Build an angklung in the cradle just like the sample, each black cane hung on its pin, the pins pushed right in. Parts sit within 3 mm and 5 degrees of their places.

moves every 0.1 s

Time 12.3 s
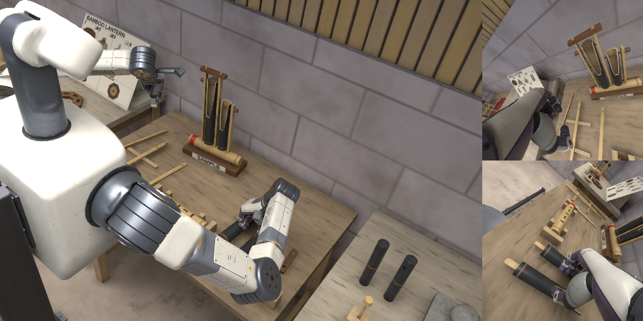C541 R535760471511599490424515564041t515521624i521576625m504578625r488580622l472582609e529704385 L450697543500600500500500400016t517475606i518433607m507456574r490460566l479461559e366658521

L499558501500479500500t500501500r500499500e515523498
L499558501501479500500t500498499i500503499r500499500
L499558501501479501500t501490497i502510496m500500497r500500498l500499498
L499558501500480500500t501498500i500499500m501500500r500501500l500499500
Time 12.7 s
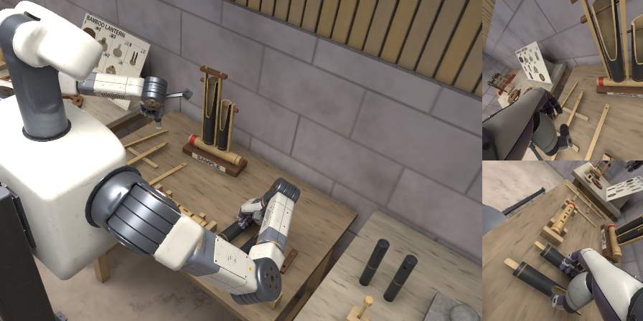C541 R535760471511599490424515564051t514514624i521579625m504580625r488580622l472582609e529704385 L450717544500600500524500403012t517473605i518436606m506456574r490459565l479461559e373668519

L499559500500480500500l500500501
L499558500500480500500m500500502r500500501e521527491
L500558500500479500500e523526490
L500557501500479500500
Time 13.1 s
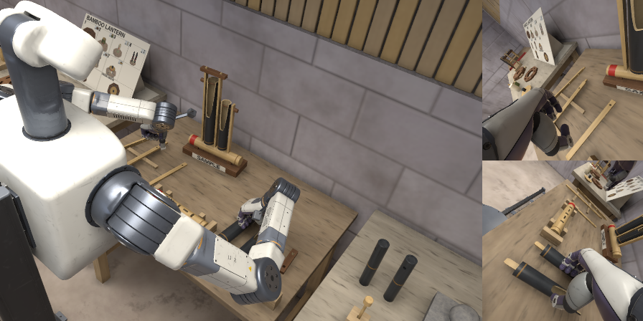C541 R535760471512599490424515564051t514514624i521579625m504580625r488580622l472582609e529704385 L450742544500600500553500415014t517474606i517433608m506456574r490460566l479461560e380679515

L499556501501480500500
L499551501501482500500
L499541501500486500500
L500529500500490500500
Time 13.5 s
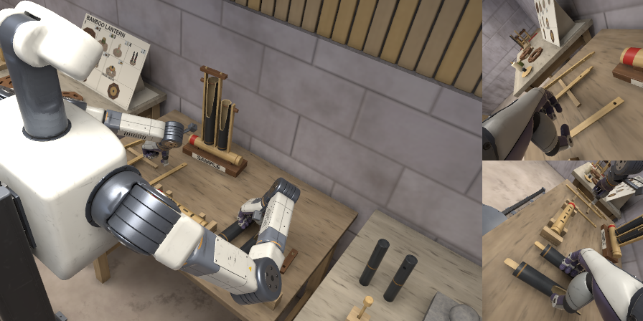C541 R535760471511599490424515564051t514514624i521579625m504580625r488580622l472582609e529704385 L449760544500600500570500428014t518474606i517432608m506456574r490460566l479461560e389689509

L500516500500494500500
hold
L499501500
hold
hold
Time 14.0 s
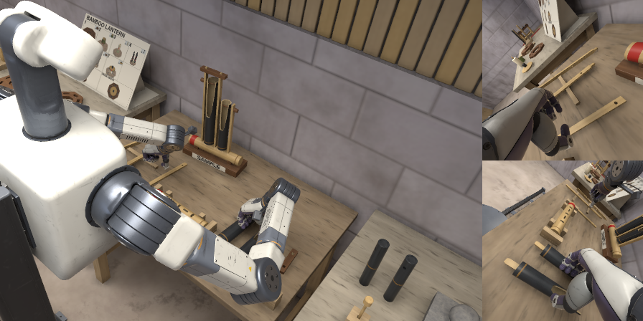C541 R535760471511599490424515564051t514514624i521579625m504580625r488580622l472582609e529704385 L449764544500600500573500432014t518474606i517432608m506456574r490460566l479461560e391691508

L501509500
L501518499e507504496
L502527499e511507494
L502529499501500500500e512508492
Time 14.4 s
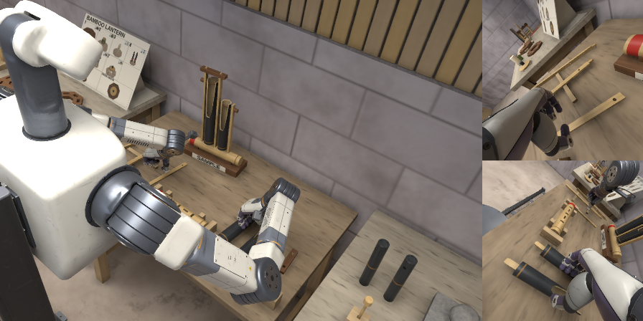C541 R535760471511599490424515564051t514514624i521579625m504580625r488580622l472582609e529704385 L450768544500600500573500432014t518474606i517432608m506456574r490460566l479461560e394692506

L502527499
L501521499
L500516500
L500513500
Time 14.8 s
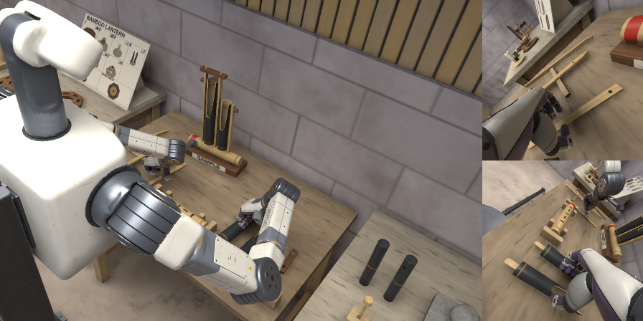C541 R535760471511599490424515564051t514514624i521579625m504580625r488580622l472582609e529704385 L450779544500600500573500432014t518474606i517432608m506456574r490460566l479461560e398695503

L500510500
L500509500
L500506500
hold
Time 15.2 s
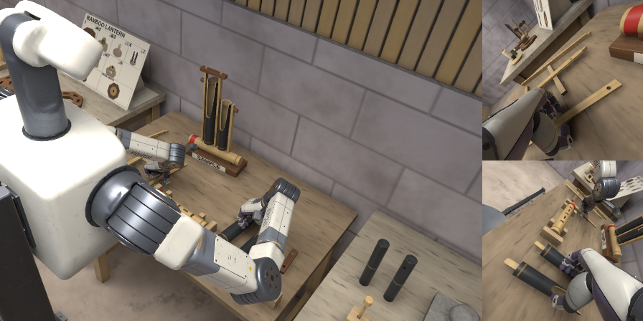C541 R535760471511599490424515564051t514514624i521579625m504580625r488580622l472582609e529704385 L450782544500600500573500432014t518474606i517432608m506456574r490460566l479461560e399697502

hold
hold
Lt500495500i500505500
hold
Li501505500
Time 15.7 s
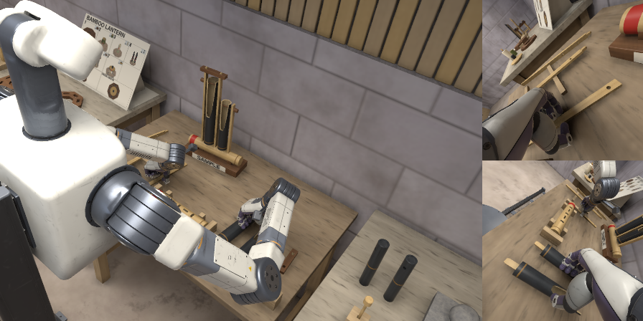C541 R535760471511599490424515564051t514514624i521579625m504580625r488580622l472582609e529704385 L450783544500600500573500432010t518470606i518436608m506456574r490460566l479461560e399697502

Lt500498500i501505500
Li501505500
Lt500503500i500505500
Lt500504500i500505500
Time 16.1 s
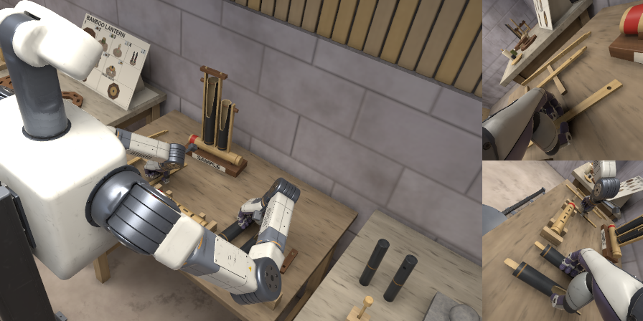C541 R535760471511599490424515564051t514514624i521579625m504580625r488580622l472582609e529704385 L450783544500600500573500432006t518470607i518441608m506456574r490460566l479461560e399697502

Lt500499499i500501499l500500499
Lt500495498i500502498m500500497r500500498l500499498
Lt501492498i501504497r500500497l501500497
Lt500497499i500503498m500500497r500500497l501499497
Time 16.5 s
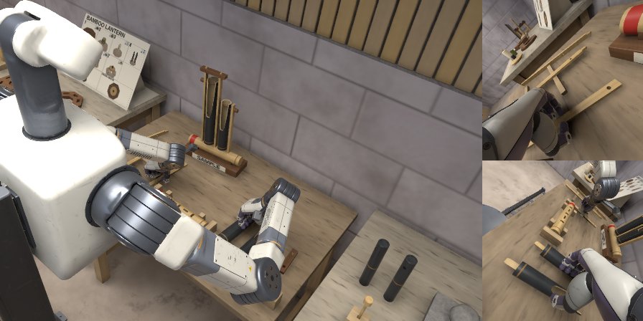C541 R535760471511599490424515564051t514514624i521579625m504580625r488580622l472582609e529704385 L450782544500600500573500432005t518468606i518441608m506456572r490460564l479461557e399697502

Lt500496498i501506497m500500497r500500497
Lt500495498m500500497r500500497l500500498
Li501507497m500500497r500500497l500500498
hold
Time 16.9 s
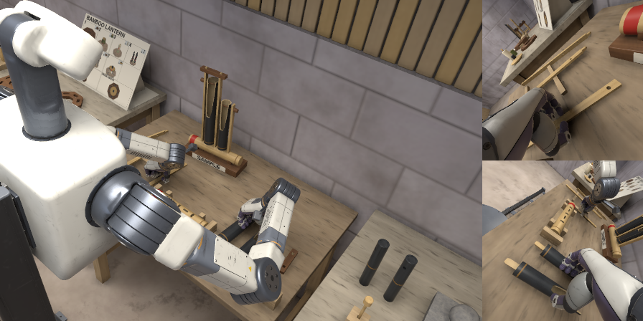C541 R535760471511599490424515564051t514514624i521579625m504580625r488580622l472582609e529704385 L450782544500600500573500432004t517468607i518441608m506456569r490460561l479460555e399697502

Lm500500497r500499497l501499498
L500497500
L500491500m500500497r500499498l500499498
L500484501
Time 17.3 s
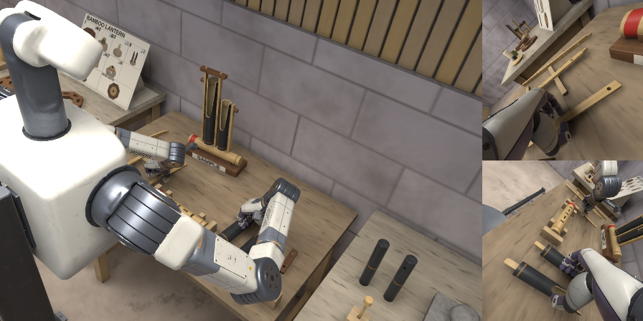C541 R535760471511599490424515564051t514514624i521579625m504580625r488580622l472582609e529704385 L450780544500600500573501432004t518468607i518441608m506456565r490459558l479459553e398696502

L500480501m500499498r499499498l500499498
L500479500
L500481500
L500488500m500500499r500498499
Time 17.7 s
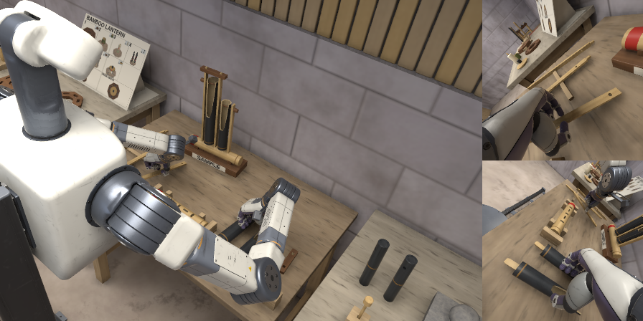C541 R535760471511599490424515564051t514514624i521579625m504580625r488580622l472582609e529704385 L450773544500600501573500432005t518468607i518442608m506455564r490458556l478458551e395694505

hold
hold
hold
L491500501500499500500
L480500502500497500500e483496505
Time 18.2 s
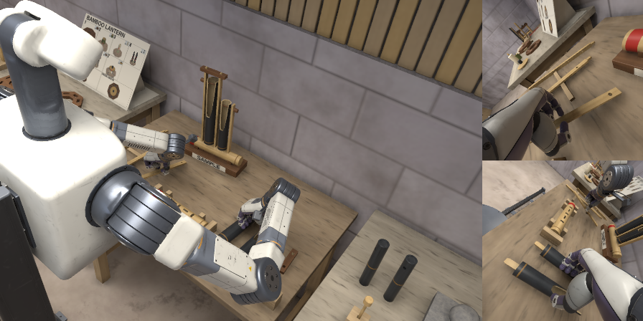C541 R535760471511599490424515564051t514514624i521579625m504580625r488580622l472582609e529704385 L449772544500600500574500432005t518468607i518442608m506455563r490457556l479458551e394694505

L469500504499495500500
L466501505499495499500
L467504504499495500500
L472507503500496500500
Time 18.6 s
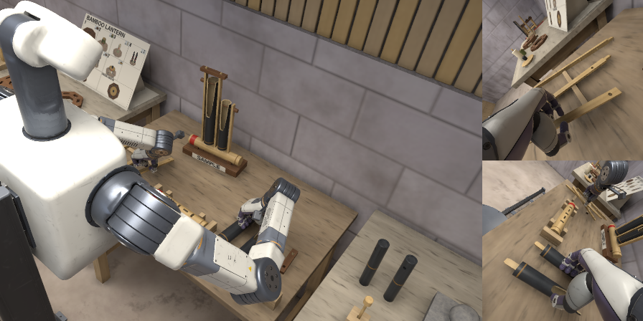C541 R535760471511599490424515564051t514514624i521579625m504580625r488580622l472582609e529704385 L437773546500600500578500437005t518468607i518442608m506455563r490457556l479458551e384692507

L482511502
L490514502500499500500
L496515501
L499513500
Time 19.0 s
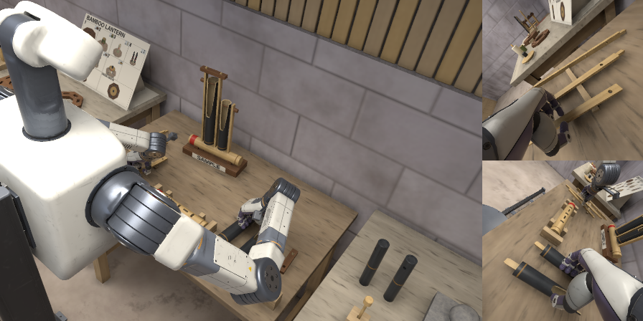C541 R535760471511599490424515564051t514514624i521579625m504580625r488580622l472582609e529704385 L432777547500600500579500439005t518468607i518442608m506455563r490457556l479458551e382694506

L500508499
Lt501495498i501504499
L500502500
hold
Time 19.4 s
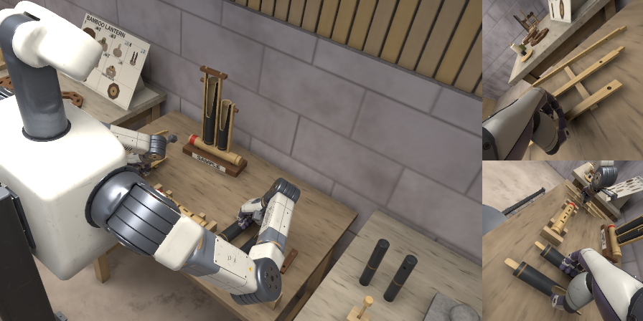C541 R535760471511599490424515564051t514514624i521579625m504580625r488580622l472582609e529704385 L432779547500600500579500439000t518462604i520449604m506455563r490457556l479458551e382695505

Lt500497500i500502501
Lt500499500i500500501m500500501r500500501l500500501
Lt500504501i499493502m500501505r500501502l501502502
Lt499509502i497486503m500500506r500502505l501503505
Lt499512502i497484503m500502508r500502508l501502507
Lt499511503i497485503m500502505l500501506
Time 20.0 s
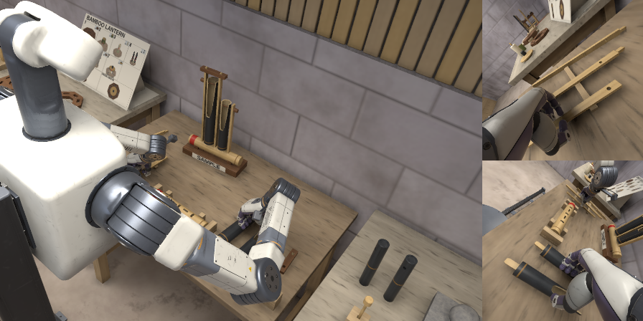C541 R535760471511599490424515564051t514514624i521579625m504580625r488580622l472582609e529704385 L432779547500600500579500439005t517467605i518439606m506456569r490459561l479461556e382695505

Lt500510502m500501504
Lt500507502i500498500m500499503r500500502
Lt500501500l500500501
Lt500498500i500502500
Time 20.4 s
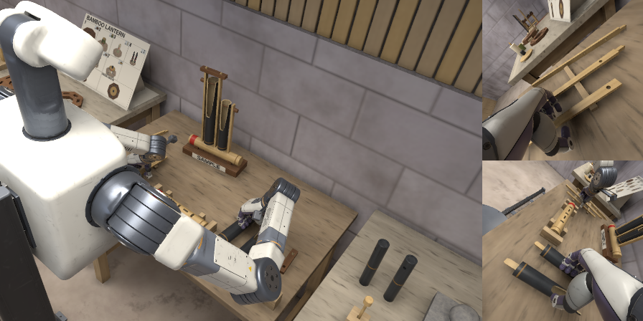C541 R535760471511599490424515564051t514514624i521579625m504580625r488580622l472582609e529704385 L432780547500600499579500439018t517477607i517431608m506457573r490459565l479461559e382695505

hold
L500496500t500498500
L500490500
L500484500
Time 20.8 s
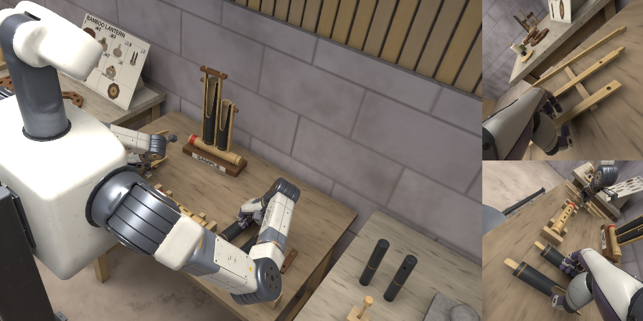C541 R535760471511599490424515564051t514514624i521579625m504580625r488580622l472582609e529704385 L432778547500600500579500439015t517474607i517432608m506457574r490459565l479461560e382694506

L500481500
L500482500e494491506
L500486500
L500491500
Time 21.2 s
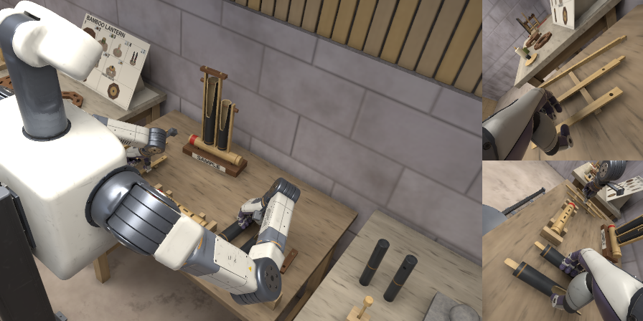C541 R535760471511599490424515564051t514514624i521579625m504580625r488580622l472582609e529704385 L432771547500600500579500439014t517474607i517432608m506457574r490459566l479461560e379691508

hold
hold
L500500500
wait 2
Lt500502503i500496505m500500504r500501501
Lt501512513i500485515m499497521r500503512l501501504
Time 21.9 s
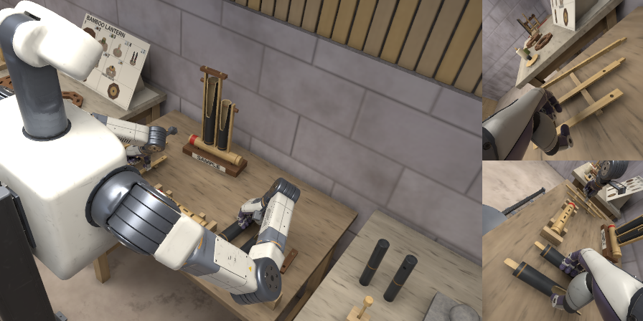C541 R535760471511599490424515564051t514514624i521579625m504580625r488580622l472582609e529704385 L432770547500600500579500439015t517474607i517431609m506457575r490459566l479461560e379691508

Lt500526517i500471516m498476542r498488541l501500525
Lt499531513i503468509m498445545r497461554l497477546
Lt499526504i505479502m499447529r497435541l491443540
Lt498514499m500460509r499450517l492437518
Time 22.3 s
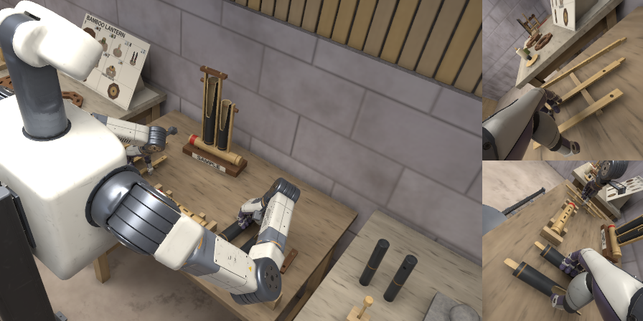C541 R535760471511599490424515564051t514514624i521579625m504580625r488580622l472582609e529704385 L432770547500600500579500439087t517505624i519396624m504412625r487426621l476440606e379691508

Lt498507499i502498500m500482500r501473501l497461499
Lr500487498l501485495
Lr500492499l500494497
R501502499 Lt500490501i500505501m500506500r500504499l500506503
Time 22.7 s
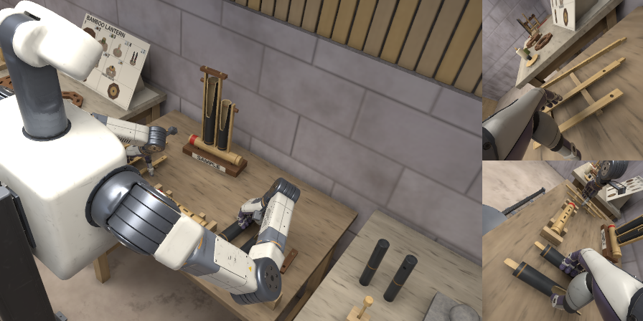C541 R535760471511599490424515564051t514514624i521579625m504580625r488580622l472582609e529704385 L432770547500600500579500439096t515512623i521394624m504394625r487394622l473400605e379691508

R502510498 Lt500484501i500512501m500512500r500511500l500510504
R504518497500501501500 Lt500485501i500514501m500512500r500511500
R504523496 Lt500488500i500511500m500512500r500511500l500512501
R504523496 Lt500487500i500511500m500512500r500511500l499509500
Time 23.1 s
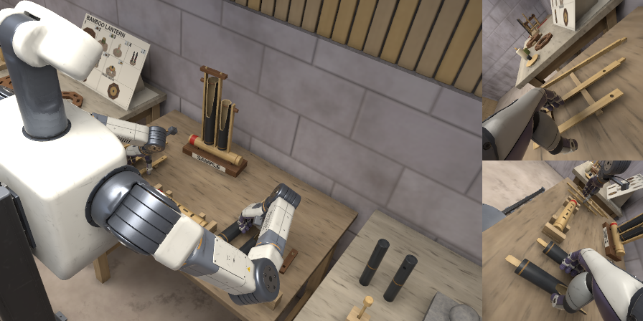C541 R536766470510599490425514564051t514514624i521579625m504580625r488580622l472582609e528705386 L432770547500600500579500439072t515496624i521409626m504407625r488407622l473414610e379691508

R503519497 Lt500486500i500511500m500512500r500511500l499508499
R502514498 Lt500488500i500511500m500512500r500512500l499509499
R501511499 Lt500490500i500511500m500512500r500512500l500505500
R501511499 Lt500491500i500512500m500512500r500512500l500505500
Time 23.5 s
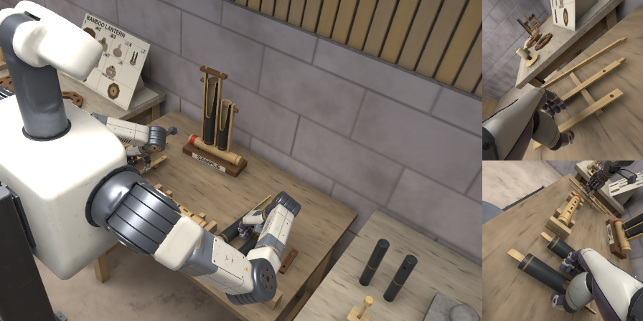C541 R537772469510599490425514564051t514514624i521579625m504580625r488580622l472582609e526706386 L432770547500600500579500439046t515482624i521421626m504421625r488420622l472425609e379691508

R501511499 Lt500498500i500503500m500501500r500506500l501500500
R501510499 Lt501485496i500509498m500504499r500506500l500503500
R501506499 Lt500497499i500504499l500503500
Lt501484496i499511498m500507499
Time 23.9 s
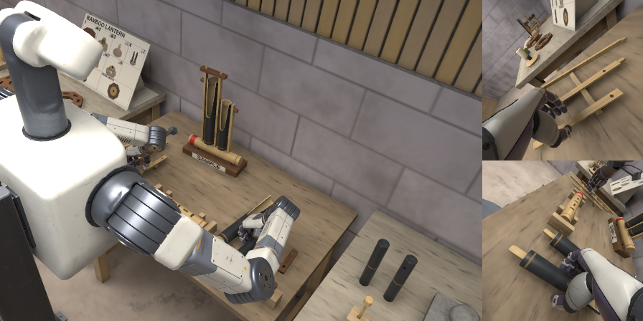C541 R538776469510599490425514564051t514514624i521579625m504580625r488580622l472582609e526706387 L432770547500600500579500439027t515471623i521431625m504428625r488430622l472428609e379691508

Lt500505502i500500501m500503501
Lt501494499i500503500m500502500
Lt499509502i500496501m500500501
hold
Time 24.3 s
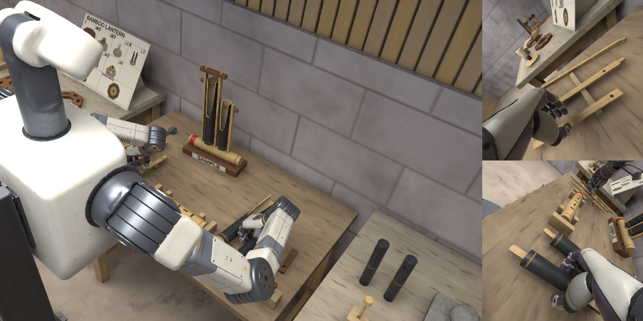C541 R538776468510599490425514564051t514514624i521579625m504580625r488580622l472582609e526706387 L432770547500600500579500439019t516467623i521435625m504432625r488432622l472430609e379691508

hold
L500501500t500503501
L501505501
L502510502
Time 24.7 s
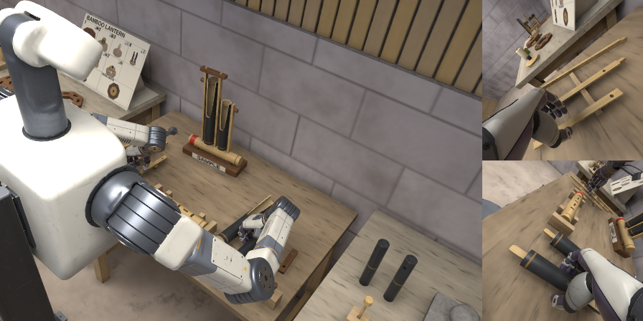C541 R538776468511599490425514564051t514514624i521579625m504580625r488580622l472582609e526706387 L432771547500600500579500439027t515474624i521433625m504432626r488432622l472430609e379691508

L501512502
L501511501
L500510500
L500510500
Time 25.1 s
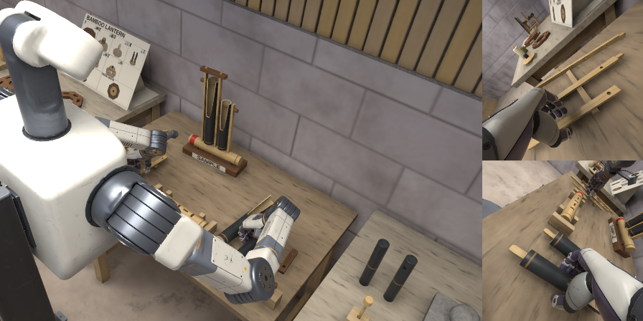C541 R538776468511599490425514564051t514514624i521579625m504580625r488580622l472582609e526706387 L432775547500600500579500439027t515474624i521433625m504432626r488432622l472430609e381693507

L500507500
hold
hold
hold
Lt501492500i500508500m500508500
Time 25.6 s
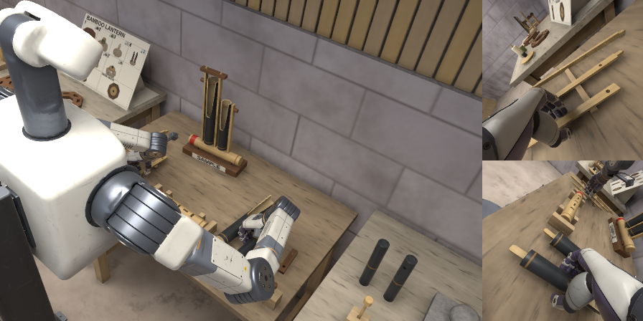C541 R538776468510599490425514564051t514514624i521579625m504580625r488580622l472582609e526706387 L432777547500600500579500439027t515474624i521433625m504432626r488432622l472430609e382694506

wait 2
Lt500497500
Lt500496500i501502500m500503499
Lt500494499i501503500m500504498
Lt500492499i501504500m500505498
Lt500491497i500505499m500505497
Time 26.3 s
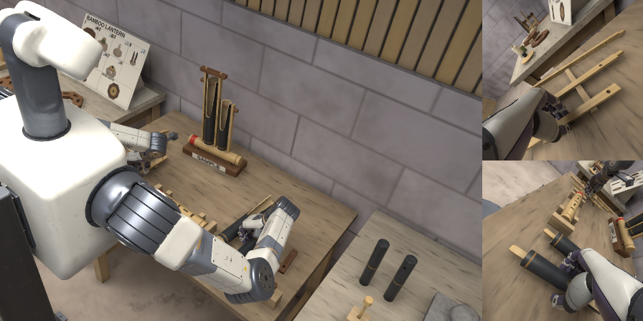C541 R538776468510599490425514564051t514514624i521579625m504580625r488580622l472582609e526706387 L432777547500600500579500439013t516467625i522440626m504440626r488432622l472430609e382694506

Lt500490496m500506497
Li499505498
hold
hold
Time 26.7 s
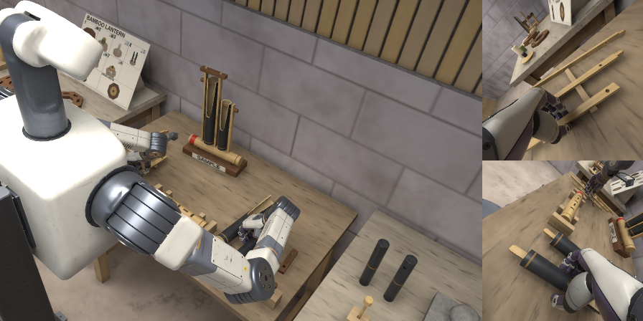C541 R538776468510599490425514564051t514514624i521579625m504580625r488580622l472582609e526706387 L432777548500600500579500439012t516467624i521440626m504441625r488432622l472430609e382694506

hold
Rt502515501i500491501m500491502
Rm500491502
Ri500490500m500490500
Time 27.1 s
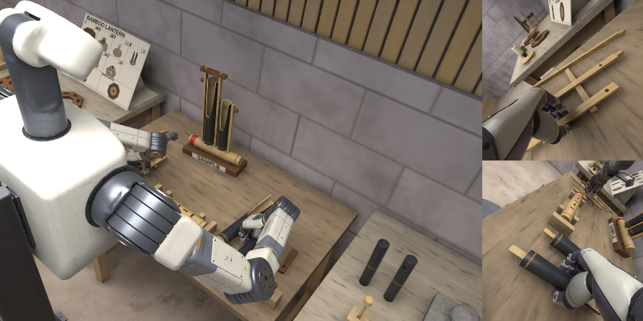C541 R538776468510599490425514564036t516523625i521574626m504574627r488580622l472582609e526706387 L432777547500600500579500439012t516467624i521440626m504441625r488432622l472430609e382694506

Rt501508499i500489499m500489498
Rt502512497i500487498m500487497
Rt502516496m500488497
Rt501519496
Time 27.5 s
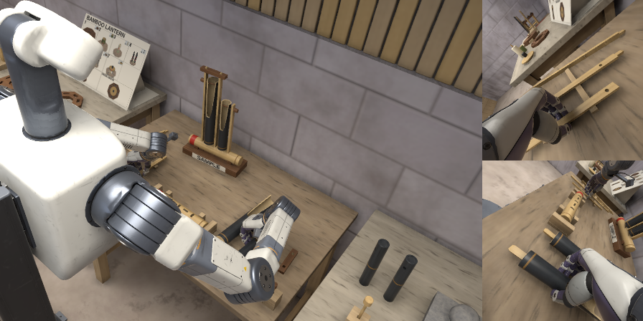C541 R538776468510599490425514564033t517521626i521569626m504568626r488580622l472582609e526706387 L432777547500600500579500439012t516467624i521440626m504441625r488432622l472430609e382694506

Rt501523495
Rt501526494
Rt500530493
hold
